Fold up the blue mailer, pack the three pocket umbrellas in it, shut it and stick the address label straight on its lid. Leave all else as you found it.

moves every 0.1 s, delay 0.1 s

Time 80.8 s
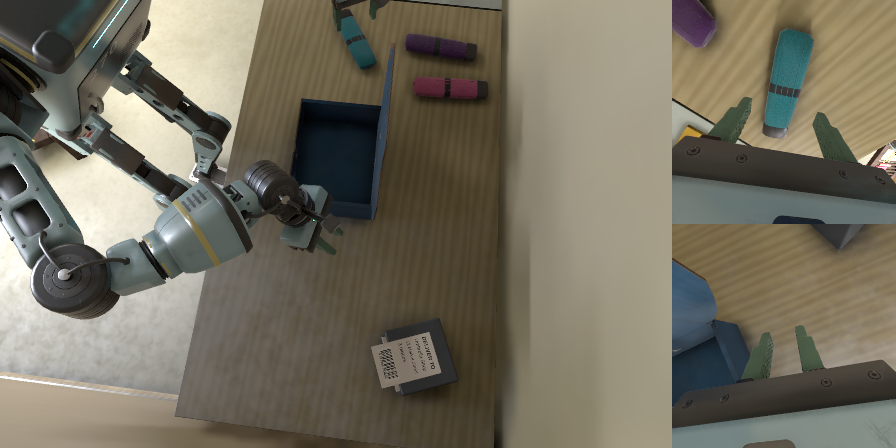C571 R497722316547586483467500406030e406665285 L510731454500600501407500463078e475666520

L501529499
L499529500
L500521500
L500512500
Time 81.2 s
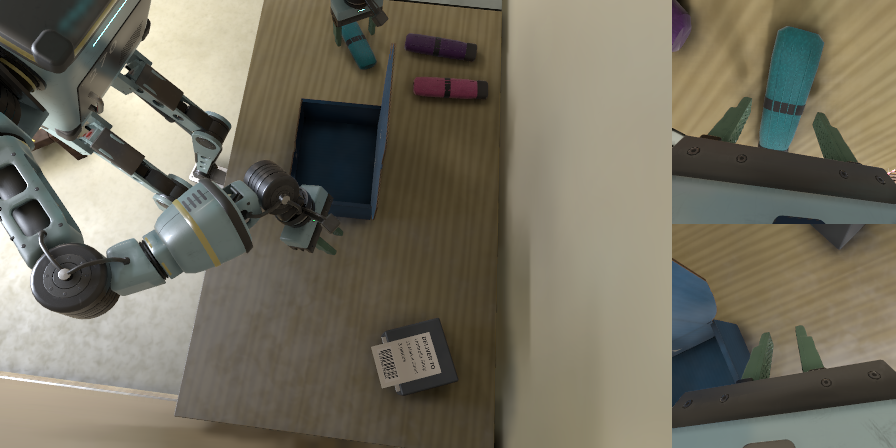C571 R498722316547586483467500406030e406665285 L510743454500600501407500463078e476670518

L500505500
hold
hold
L500500500500500500464
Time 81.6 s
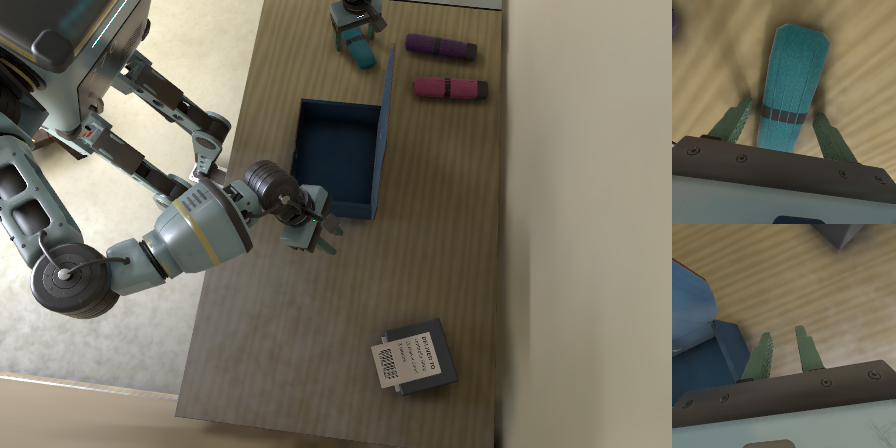C571 R498722316547586483467500406030e406665285 L510745454500600501407500463078e476670518

hold
hold
hold
hold
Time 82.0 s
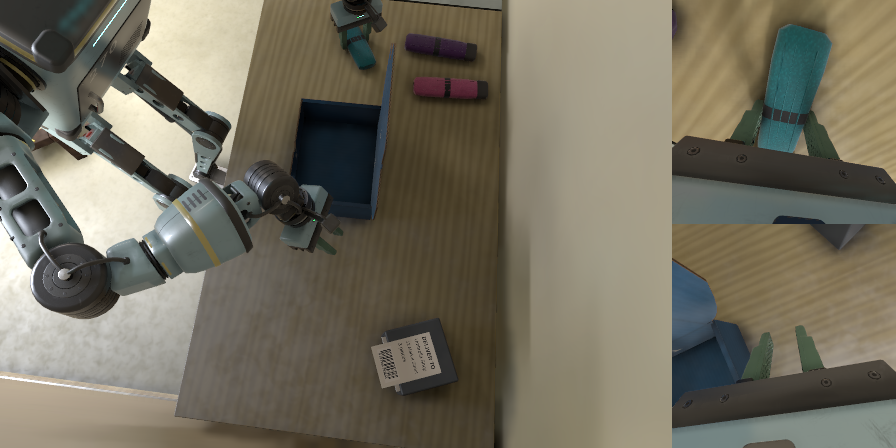C571 R498722316547586483467500406030e406665285 L510745454500600501407500463049e476670518

hold
L500500500500500500493
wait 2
L500495500
L500488500
L500476500
L500468500
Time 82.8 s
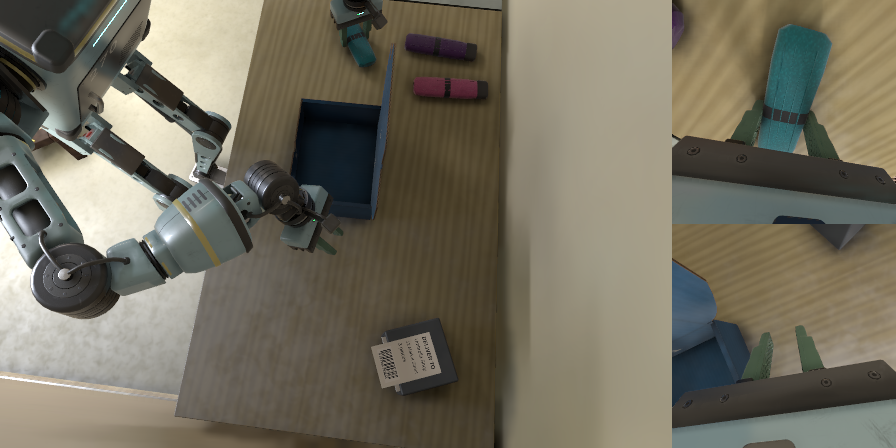C571 R498722316547586483467500406030e406665285 L510740454500600500407500463049e475669519

L500477500
hold
hold
hold
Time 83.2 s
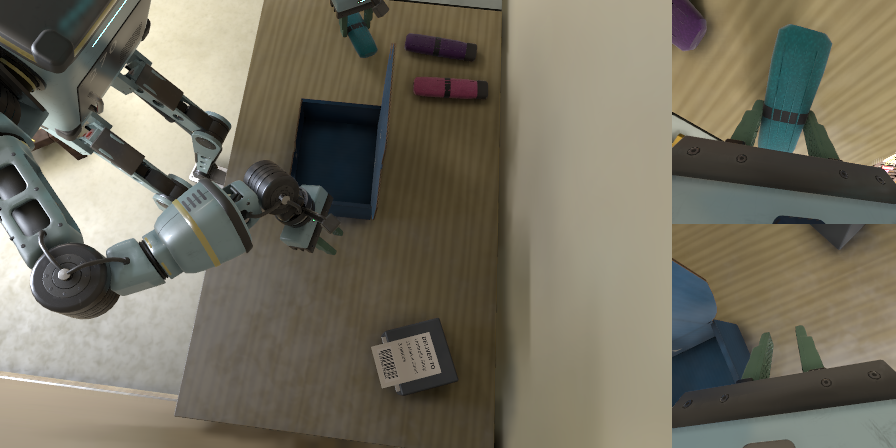C571 R498722316547586483467500406030e406665285 L510734454500600501407500463049e475667520

hold
hold
L497491479500504499500e511497487
L494482458500507498500
L493478448501509497500
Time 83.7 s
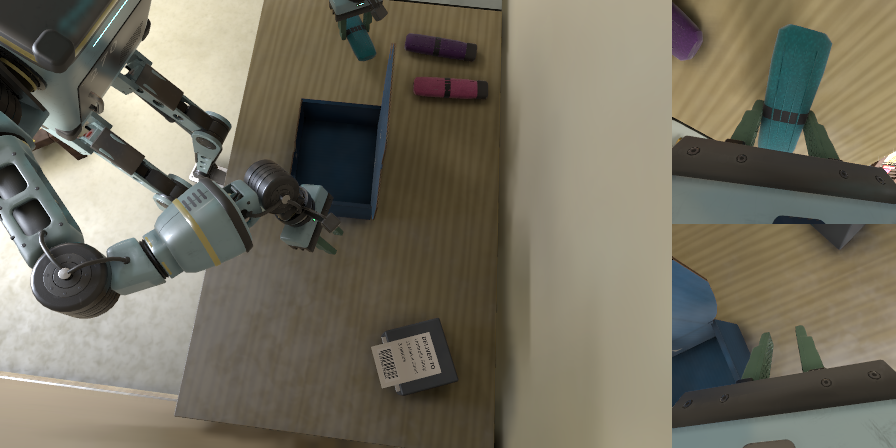C571 R497722316547586483467499406030e406665285 L509731445502600501405502468049e479666515

L493480449501509497500
L493483450500509497500
L495486449500509498500e519497459
L497491448500510497500e518496453
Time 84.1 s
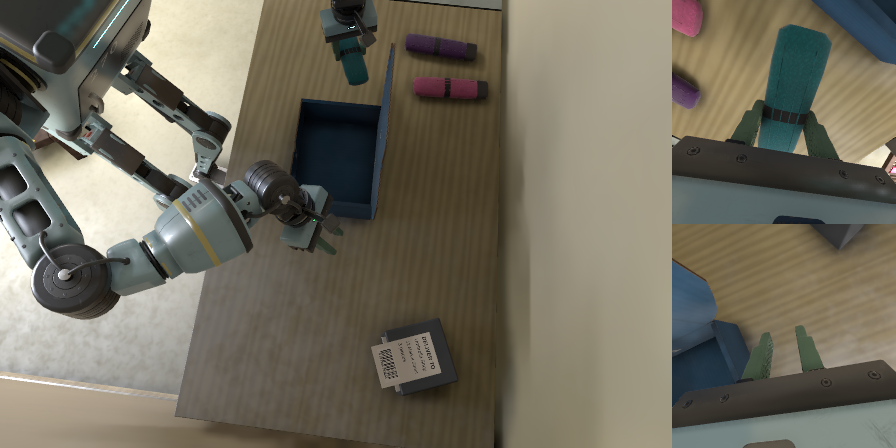C571 R498722316547586483467499406030e406665285 L506724423506600501402506481049e488666497

L499495447500510497500
L500498446500509497500
L501498446500509497500
L500499446500509497500
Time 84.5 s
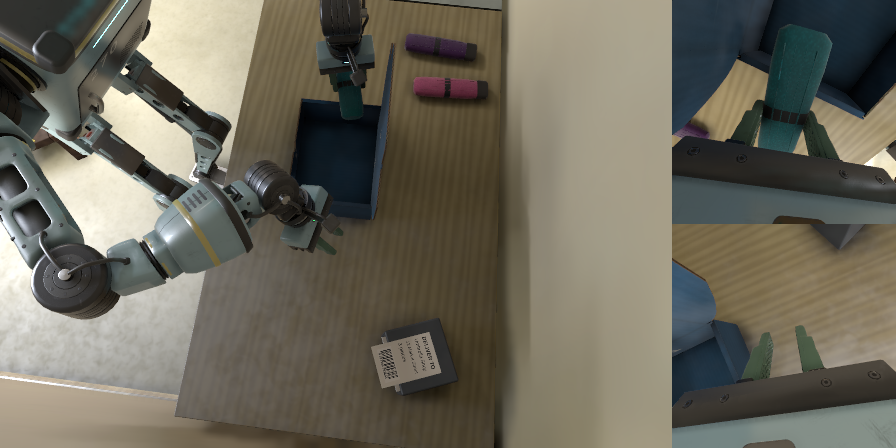C571 R498722316547586483467499406030e406665285 L506722400510600501401510495049e493666475

L500499447500509497500e501499449
L501500447500509497500e498497450
L501503449500509497500e495498452
L500514458500507497500
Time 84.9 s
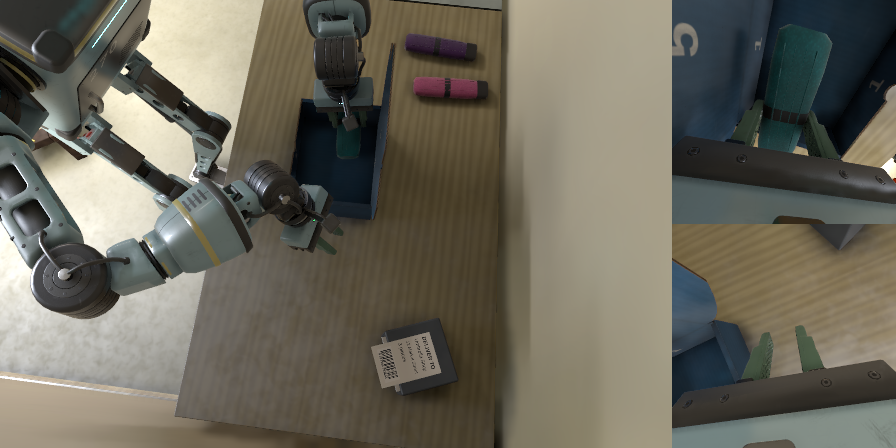C571 R497722316547587483467500406030e406665285 L506723377513599500401513509049e492666453

L500525469499505498500
L500540483
L499547494
L500538500
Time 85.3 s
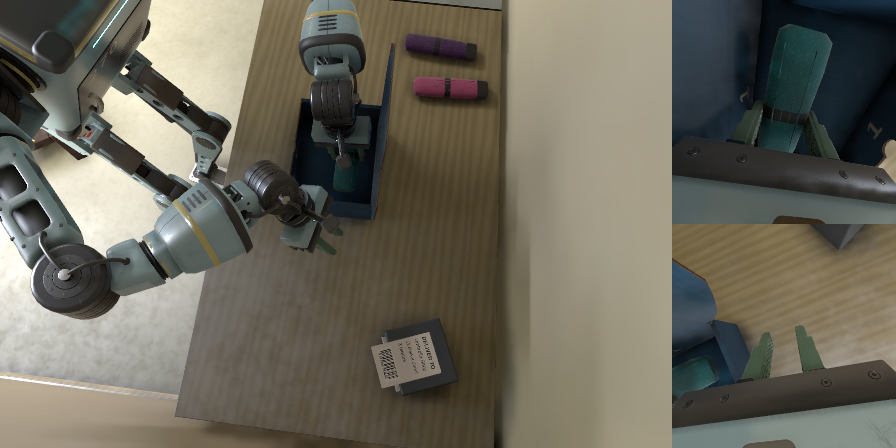C571 R498722316547586483467500406030e406665285 L505738368515599499402515513049e489674444

L500522501500500499512
L500511501
L500505500
hold
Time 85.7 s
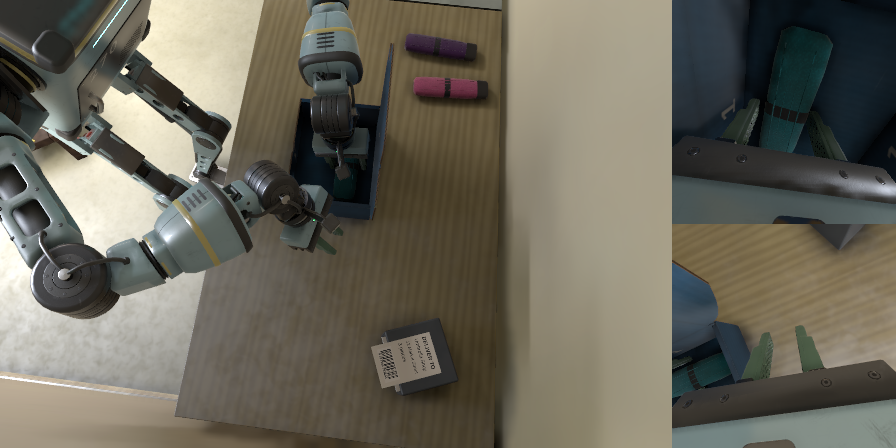C571 R497722316547586483467500406030e406665285 L506744368516599498402516513061e488677443

L499504501
hold
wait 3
L496483501e504488502
L493462502500499500500e507476505
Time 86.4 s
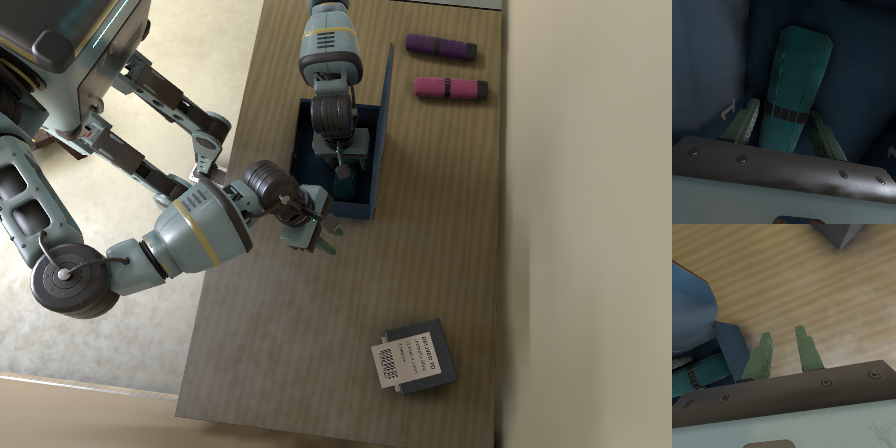C571 R498722316547586483467500406030e406665285 L505742368515599499402515513061e488675444

L493452504499494500500
L492458510499488501500
L493471523500485502500
L495483536499484502500
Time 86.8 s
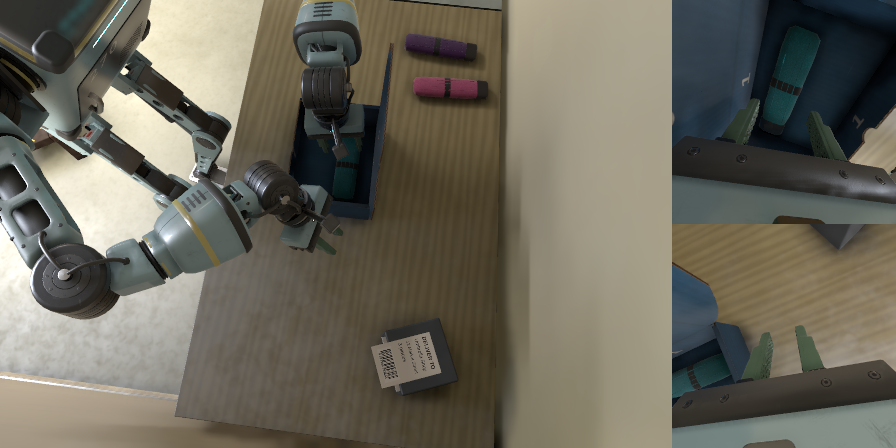C571 R497722316547586483467500406030e406665285 L501724373515599500401515498061e492667449

L497493546499483502500
L498498551499483502517
L500500552499484502500e501499549
L502500551499484502500
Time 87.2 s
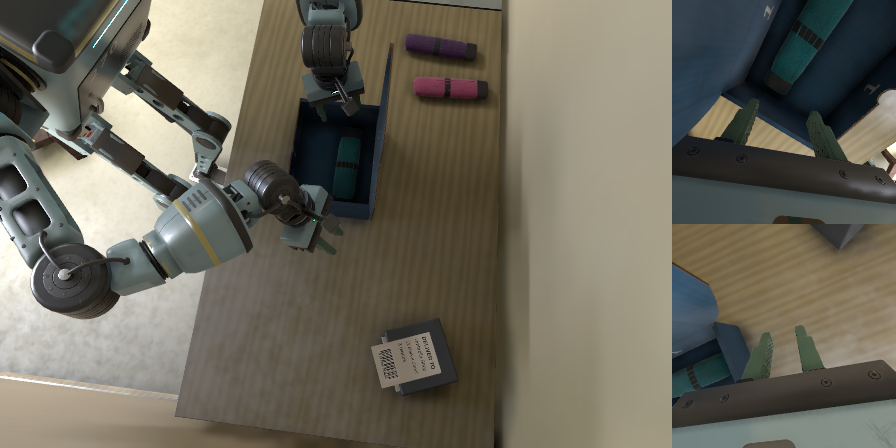C571 R498722316547586483467500406030e406665285 L501722394512599501404512474077e494667470

L504500551499483502500
L505500552500483502500
L506500551500484502500
L508500548499484502500
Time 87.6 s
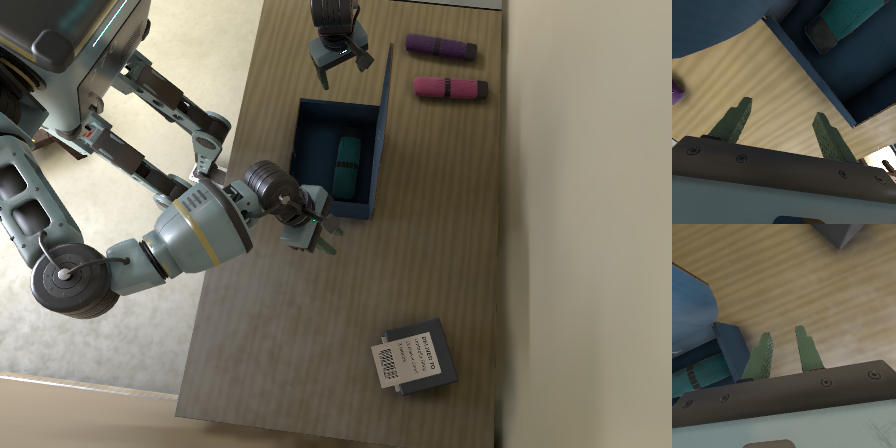C571 R498722316547586483467500406030e406665285 L503722417509600502414509450078e490667491

L516501542499483502500e488495536
L526502534499483502500
L537502525499484501500
L545503518499484501500
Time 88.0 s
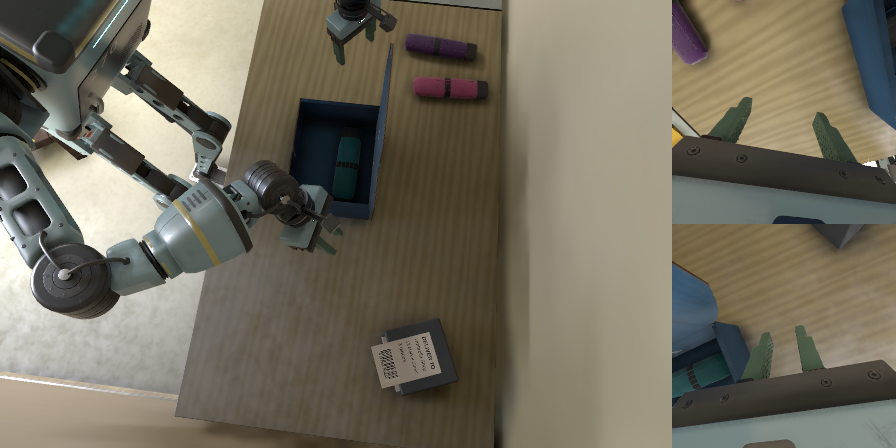C571 R497722316547586483467500406030e406665285 L514722432506600502429506430078e486666502

L548503515500484501500
L548503515500484501500
L548503516499484501500
L549503515499484501500e507498482
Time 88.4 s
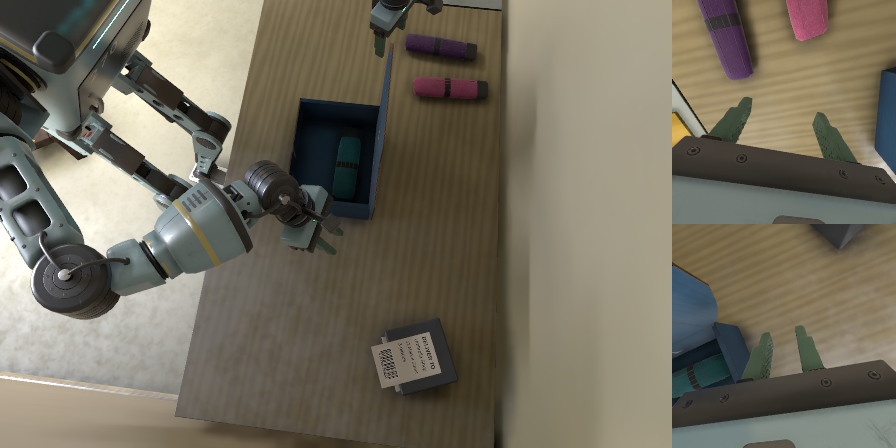C571 R497722316547586483467500406030e406665285 L535723439503600502448503415078e488667498

L549503515499484501500
L548502514499484500500
L542502513500486500500
L537501511500488500500
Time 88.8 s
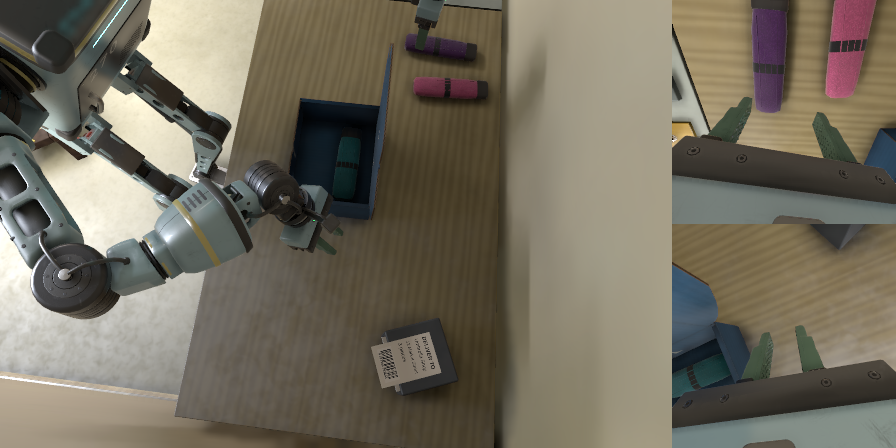C571 R498722316547586483467500406030e406665285 L555725445500600501469501405078e491666487

L531501509500490500500
L518501505500494500500
hold
hold
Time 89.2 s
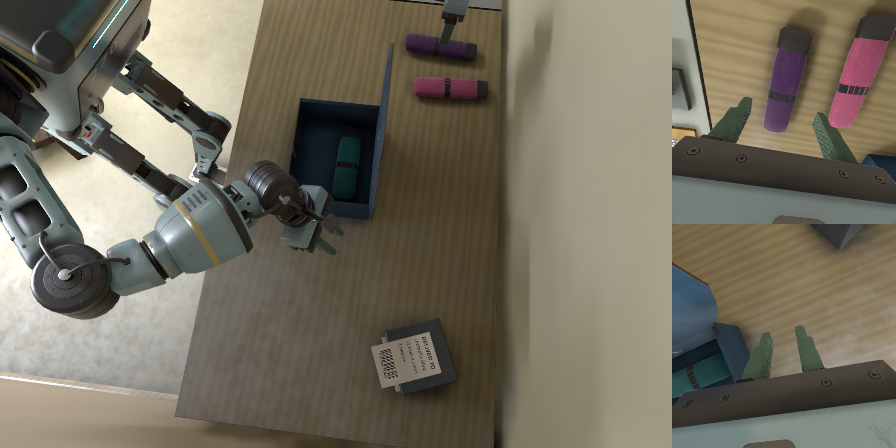C571 R498722316547586483467500406030e406665285 L563725447499600500479500402078e493666477

hold
L501523500
L502545500
L501547500
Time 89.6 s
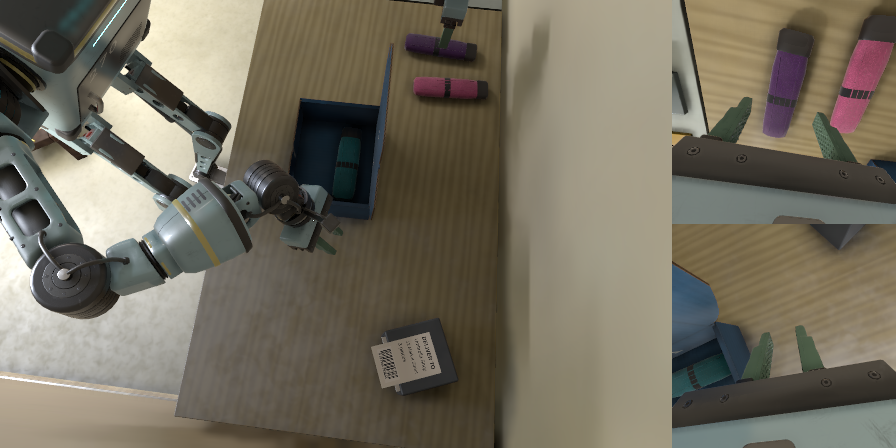C571 R497722316547586483467500406030e406665285 L563735448499600501479501402078e493671474

L500533500
L499521500
L500513500
hold
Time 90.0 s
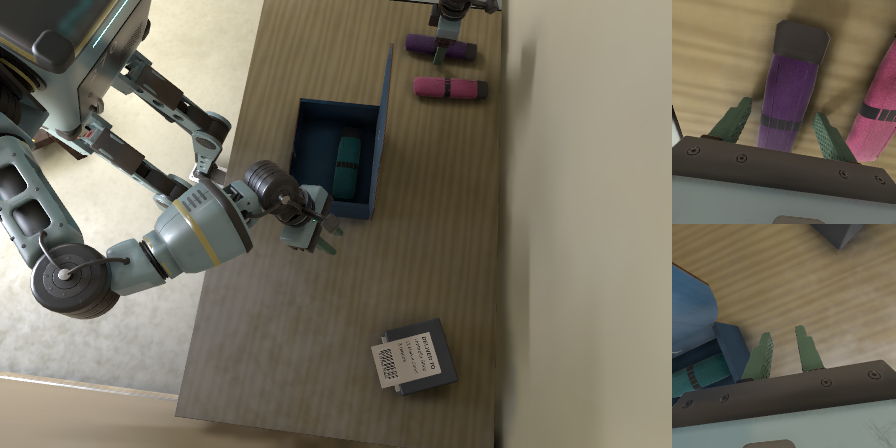C571 R497722316547586483467500406030e406665285 L564745448500600501479500402078e492676470

L500502500
hold
L500500501500499500464
hold
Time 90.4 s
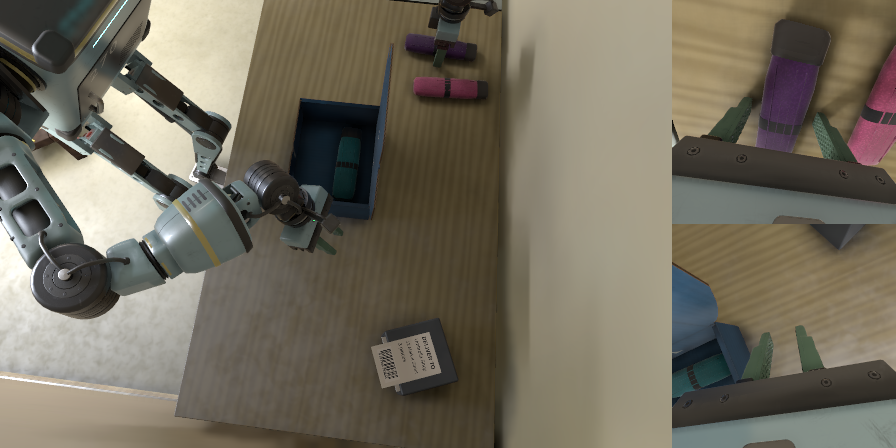C571 R497722316547586483467500406030e406665285 L564746447500600500479500402077e492676470

hold
hold
hold
hold
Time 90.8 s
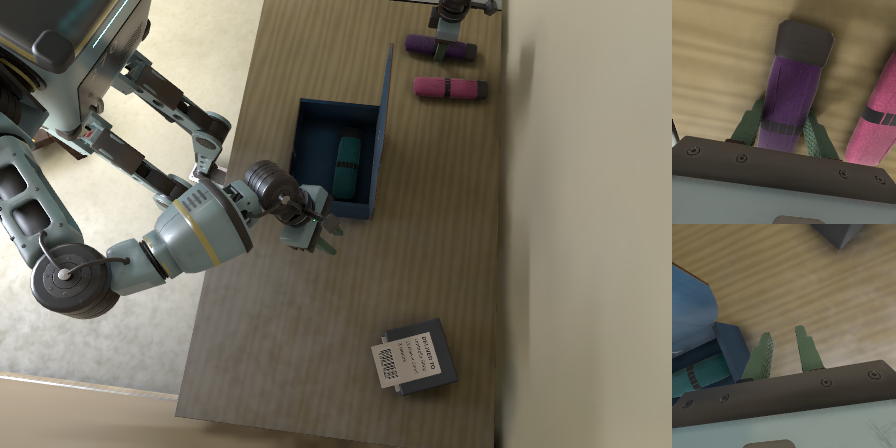C571 R497722316547586483467500406030e406665285 L564746448500600500479500402049e492676470

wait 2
L500499500
L500495500
L500488500
L500476499
L501469499e502482511
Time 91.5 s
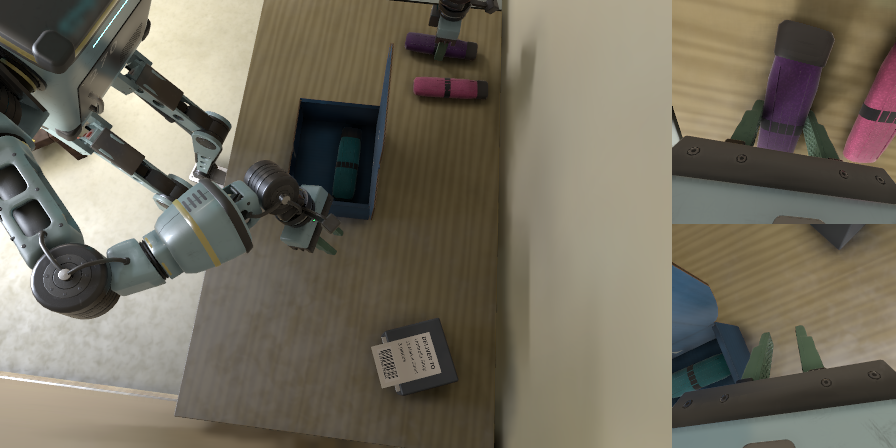C571 R498722316547586483467500406030e406665285 L564742448500600501479501402049e492674473

L500477500
hold
hold
hold
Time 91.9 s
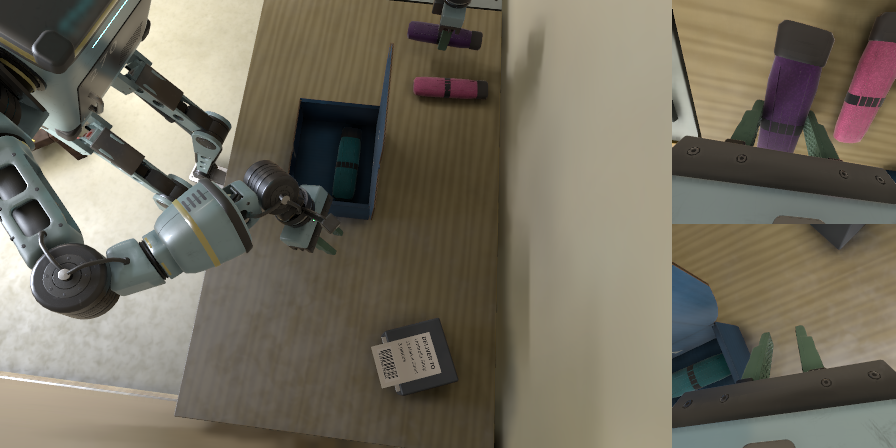C571 R497722316547586483467500406030e406665285 L564734447500600501479500402049e493670475

L488497497500505500500
L475493495500509500500
L470492495500511500500
L465491494500513500500
